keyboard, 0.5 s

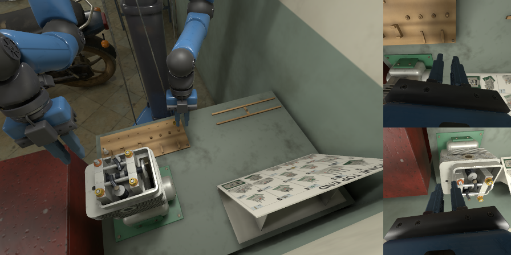R -256 387 183, 12 97 -21, 90 -2 44, 20. L -30 568 394, -1 98 -20, 100 3 7, 20. Base. Camera 714, 0 84 54, 100 -1 0

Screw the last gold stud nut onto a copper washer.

R> a92 f41 w33 k8 q4 l4 L> a35 f84 w74 i9 q11
